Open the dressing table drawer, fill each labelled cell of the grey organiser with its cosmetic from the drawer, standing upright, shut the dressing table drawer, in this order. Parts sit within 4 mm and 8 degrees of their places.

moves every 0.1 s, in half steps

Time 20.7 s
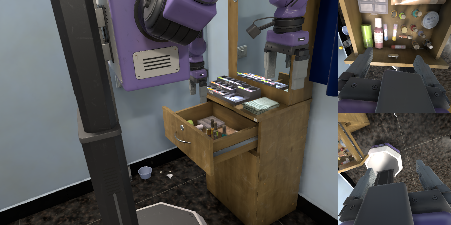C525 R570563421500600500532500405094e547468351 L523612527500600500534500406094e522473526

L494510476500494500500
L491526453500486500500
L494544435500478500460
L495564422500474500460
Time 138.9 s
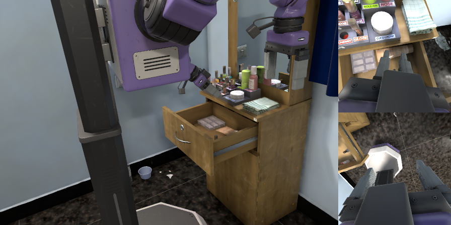C525 R570563421500600500532500405094e547468352 L545612527567574508511501401024e520491547

L478594397496502548500
L475596399496502548500
L474596405494502547500
L476586423495500539500e529558450
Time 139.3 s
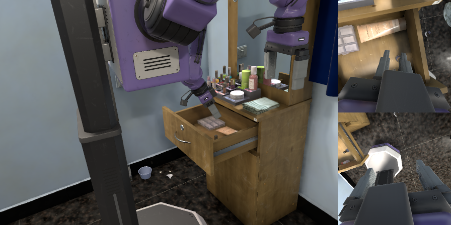C525 R570563421500600500532500405094e547468351 L541629509544590505509501400024e530500534

L480572444495500529500
L488546470498500518500
hold
L499504498
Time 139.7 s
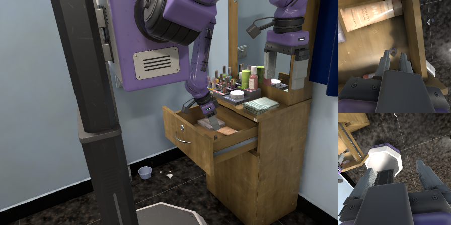C525 R570563421500600500532500405094e547468351 L539637503534594503509500400024e532507529

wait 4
L499500503
hold
L499500503
hold
